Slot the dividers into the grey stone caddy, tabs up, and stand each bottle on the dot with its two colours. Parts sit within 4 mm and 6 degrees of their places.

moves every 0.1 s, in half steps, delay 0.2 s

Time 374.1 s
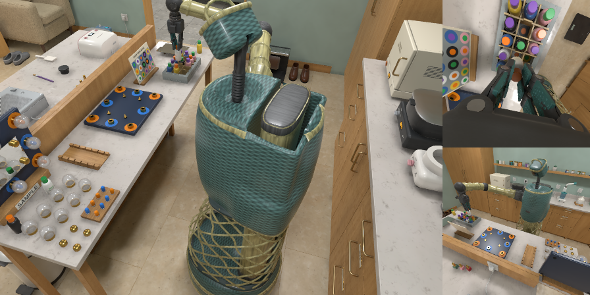C544 R447704666500600500596500473017e563677658

hold
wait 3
R501500499
hold
R501498499
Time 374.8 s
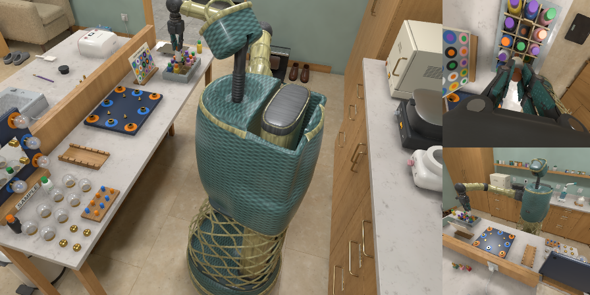C544 R447705666500600500596500473017e563677658

hold
hold
R500512500
R500528503
R501538501
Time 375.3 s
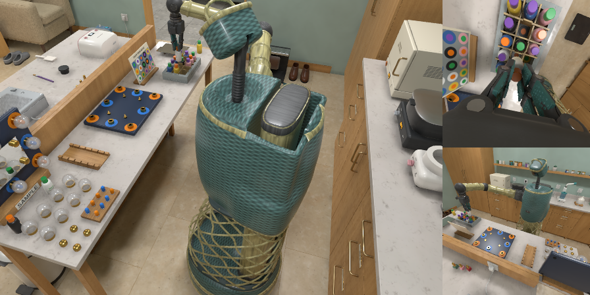C544 R447705666500600500596500473017e564678658

R500540500
R500540497
R500538497
R499540499
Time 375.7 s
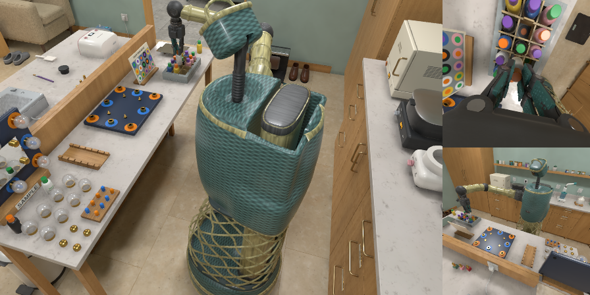C544 R447714667500600500596500473017e565680658

R499542499
R499540499
R500534497
R500524497
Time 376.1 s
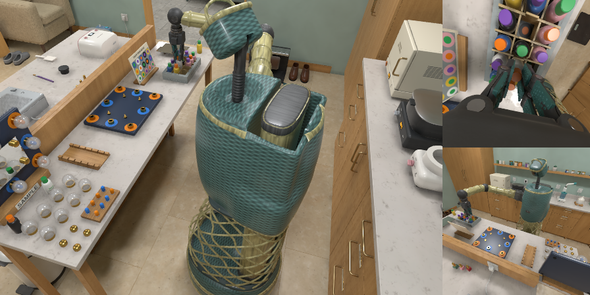C544 R447723667500600500596500473017e566681658

R501514499
hold
hold
hold
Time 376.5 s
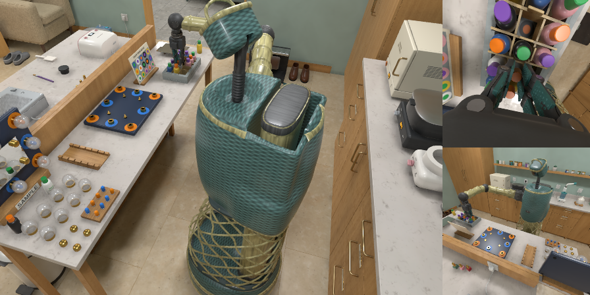C544 R447727667499600500596501473017e567682658

R499502499501500499513
hold
hold
R501500499
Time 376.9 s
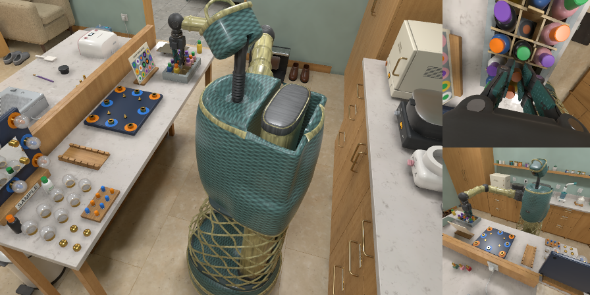C544 R447728667500600501596500473030e567682658

R501492499
R500480497
R499468499
R499458499
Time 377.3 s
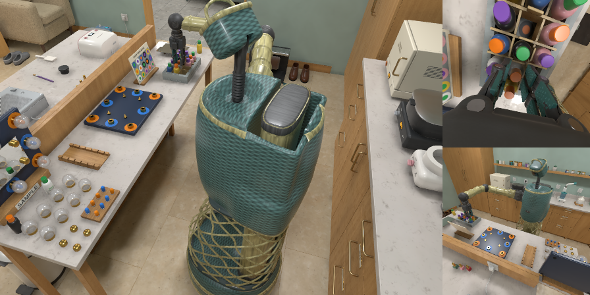C544 R447726667500600501596500473030e567682658

R500456492e493500501
R500462477e497498500
R500478452500498500500e497498500
R498488422500496500500e500498500
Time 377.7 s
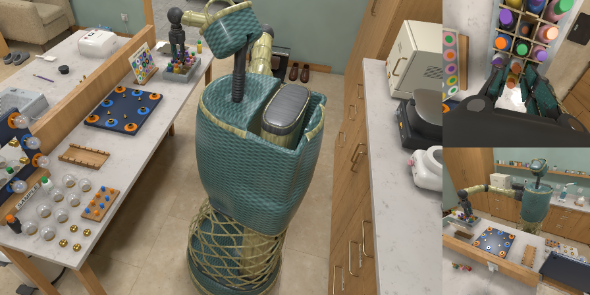C544 R447718665500600501596500473030e566681658

R496496395500496500500
R495498377499496501500
R490498367499494501500
R486500366499494501500
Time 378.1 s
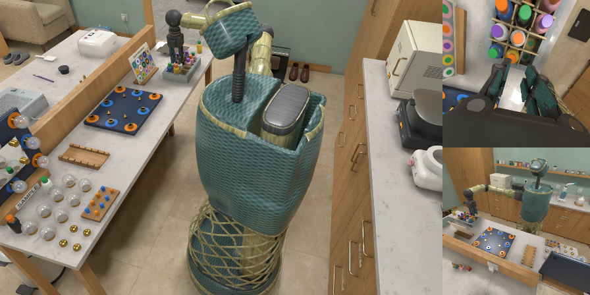C544 R447716645499600501597501476030e565680658

R482500367500494500500e451488505
R482500367497494500500e438492503
R478500369497494500500
R473500370499496501500
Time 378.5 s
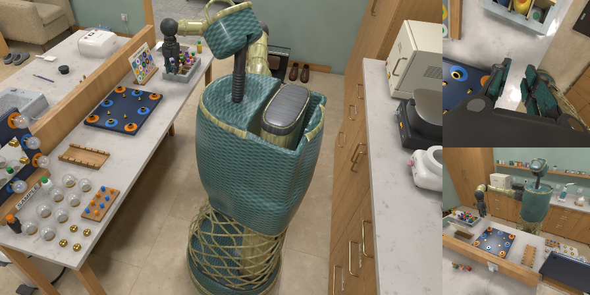C544 R443716616498600501598502480030e555677659

R470500370499496501500
R468500370499494501500e398480493
R463500372499494501500e387480487
R461502372497494500500e380478480
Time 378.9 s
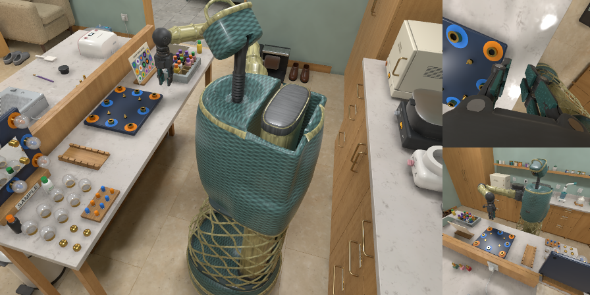C544 R438716589497600501599503484030e536672659

R456500373497494500500e378472473
R453500373499494501500e372474465
R451500376499496501500e369478456
R448500376499494501500e369478448
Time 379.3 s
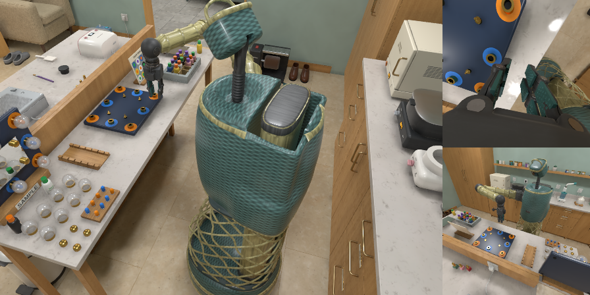C544 R429716562497600501599503488030e509667653

R444500378499494501500e371478438
R441500378499494501500e373480429
R438500378497496503500e379486423
R434500379499496504500e383486416
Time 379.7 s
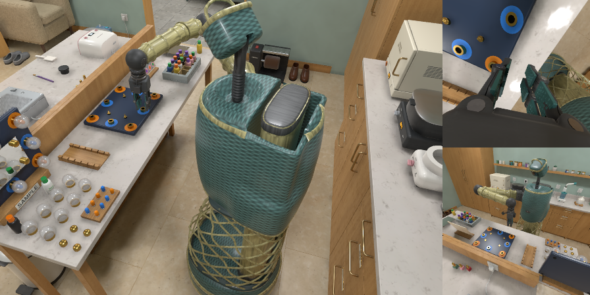C544 R418716537496600501600504492030e482662639

R432500380500494503500e387490409
R428500382499494501500
R424500383499494501500
R421500383499494504500e408494393
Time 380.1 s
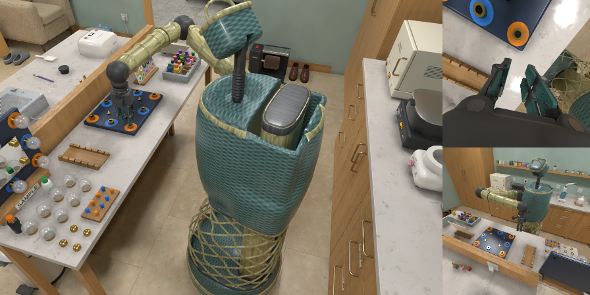C544 R404717512496600501600505496030e457659620

R418500383499494504500e415500392
R414500385e423502390
R411500388500496503500e428502385
R408500388500494503500e435502380
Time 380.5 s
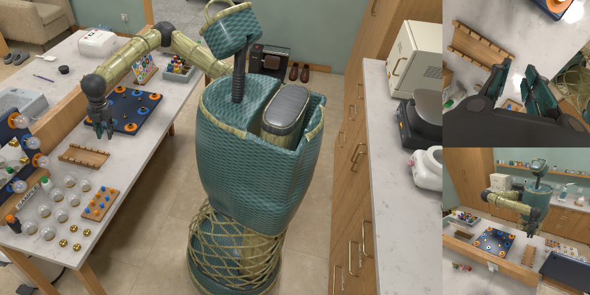C544 R387716487495600500600505500030e439658597

R406500388499494504500e442506379
R401500389499494504500e448510373
R401500395499494504500e455512372
R404500401499494504500e463512374
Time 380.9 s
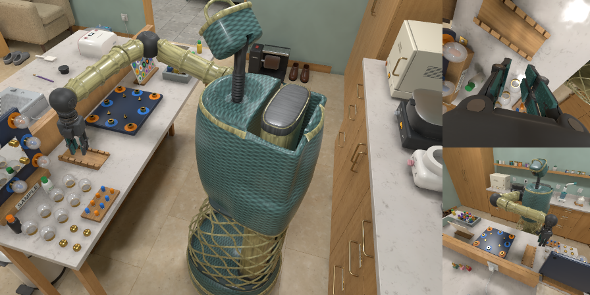C544 R367716464494600500600506504030e426659570

R414502413e472514386
R430510431500498503500
R447516454500498503500
R467516473499498504500
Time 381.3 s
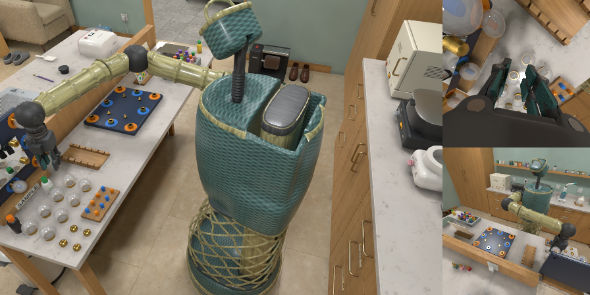C544 R349717445494600500600506507030e420662545

R483512489
R493508499500500503500
hold
hold
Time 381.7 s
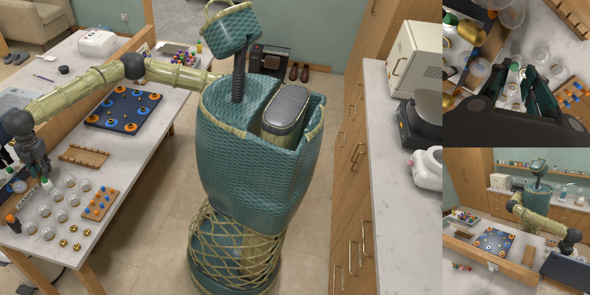C544 R345720441492600500599508508030e419664540

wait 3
R500500500
R500502503
hold
hold
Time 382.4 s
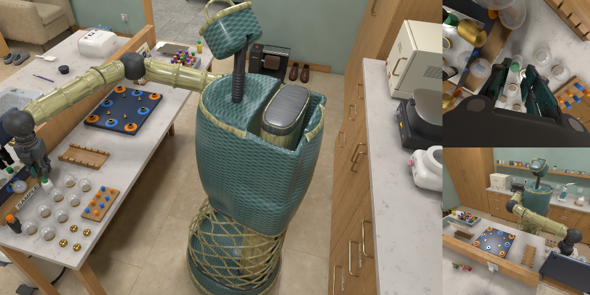C544 R345720441492600500599508508030e419664540

hold
R497512500
R494526500499500501500
R493536499
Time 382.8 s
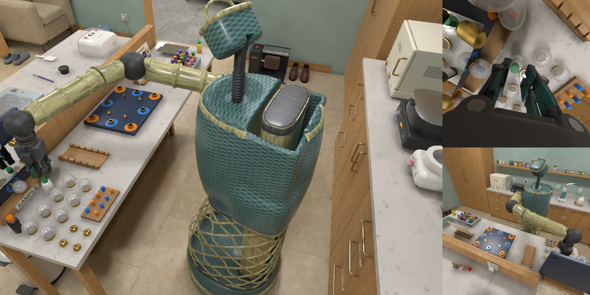C544 R345721442492600500599508508030e419665540

R496538499
R499534499
R500524500
R500510500
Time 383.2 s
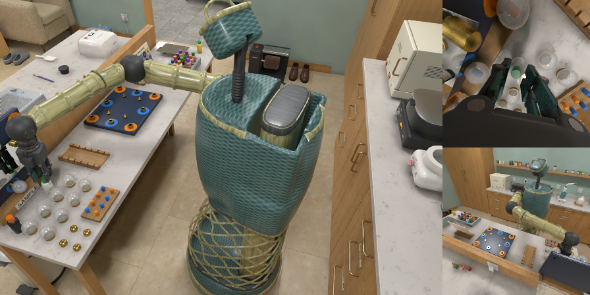C544 R343728441492600499599509508030e418669540

R500502500
hold
hold
R500500500500500500482
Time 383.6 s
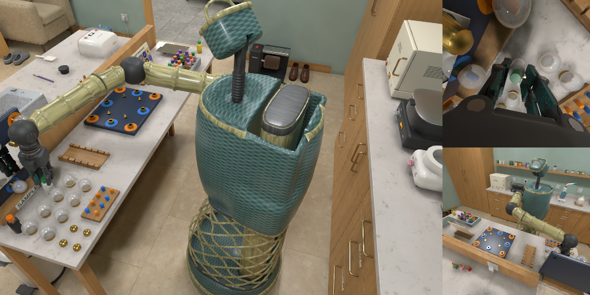C544 R343731441491600499599509508030e418670540

hold
hold
hold
R500490500
R503474500500500500492
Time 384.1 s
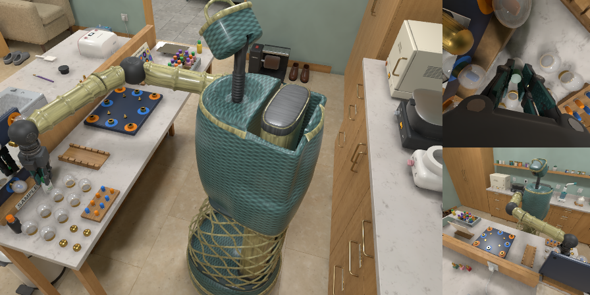C544 R343731441491600499599509508019e418670540

R506458500
R506446500
R504446501
R501450501
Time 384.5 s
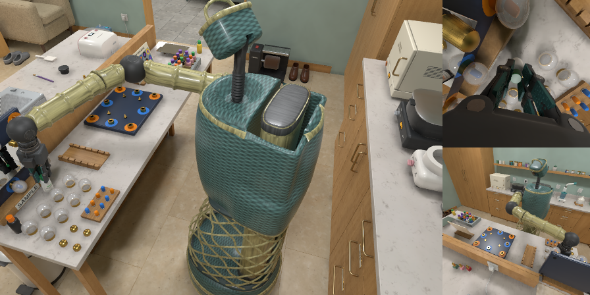C544 R344724441491600499599509508018e418666540

R500444500
R500430500
R501412499
R501400499
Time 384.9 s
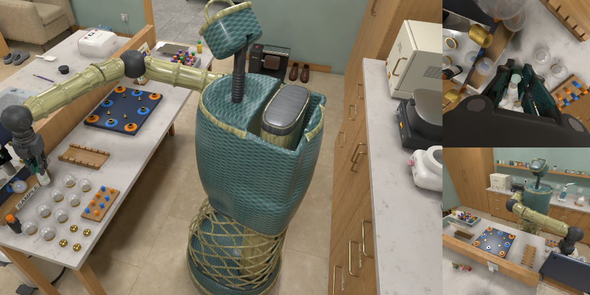C544 R344712442492600499599508508018e420659539

R507400504
R513406513
R527420529
R544440549500502500500
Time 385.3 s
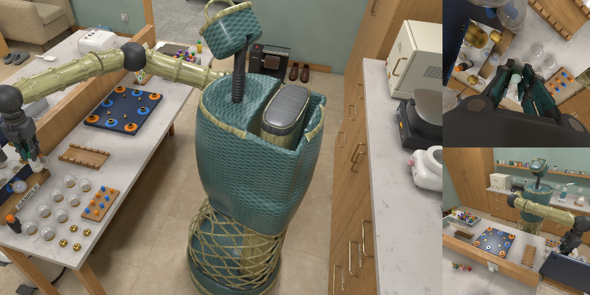C544 R345692442491600499599509508018e423649538

R560462564499504499500
R570482577500504497500
R574498584500504497500e525498609
R576502586500506497500e529504610
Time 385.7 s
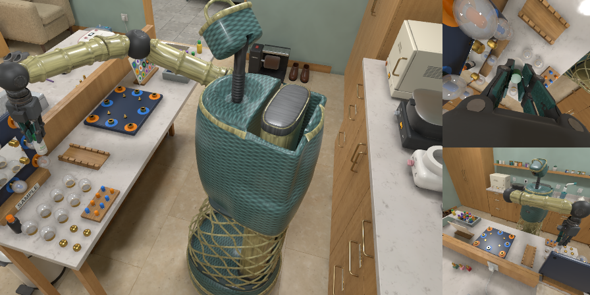C544 R355680453491600499599509506018e427642555

R574502587
R573500588501504496500
R572500587501504496500
R569502587501504496500
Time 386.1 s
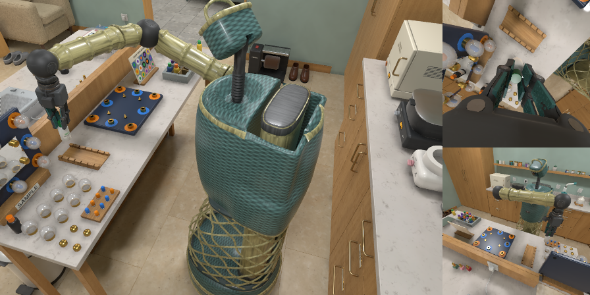C544 R371680471491600499600509503018e435642578

R567502588500506497500e548508591
R566502587500506497500e550512591
R565502588500504497500e555510587
R565500588501504496500e560508584
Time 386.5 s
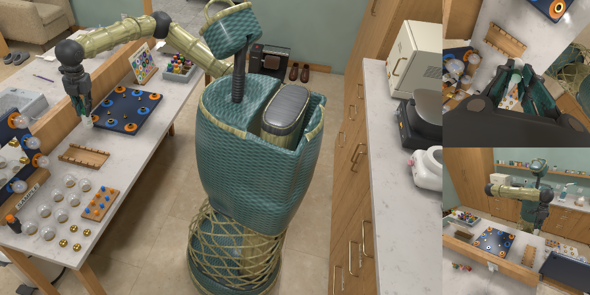C544 R385680490492600500600508499018e445643598

R562500588500504497500e563512581
R560502590500504497500e567514580
R559502591500504497500e570516577
R556502591500506497500
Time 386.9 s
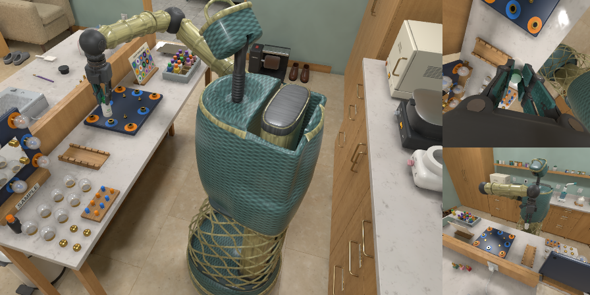C544 R399680509493600500600507496018e459645616

R543502570
R522502535
hold
hold
